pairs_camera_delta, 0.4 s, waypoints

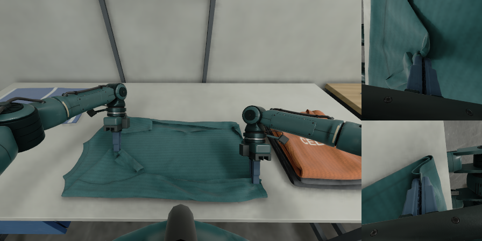R 241 191 515, -1 100 -1, 0 -1 -100, 3. L -241 103 598, -3 99 12, 0 -12 99, 2. Base. Head 0 42. Camera 1335, 0 -74 -67

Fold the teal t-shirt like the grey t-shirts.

R: position x=+0 y=-3 z=+6 rotation rx=+1.0 ry=+0.0 rz=+0.0 grip=-2 | L: position x=+0 y=-1 z=+7 rotation rx=+0.4 ry=+0.0 rz=+0.1 grip=-2 | base forward=+0 left=+0 turn_left=+0.0 | head pan=+0.0 tilt=-0.1
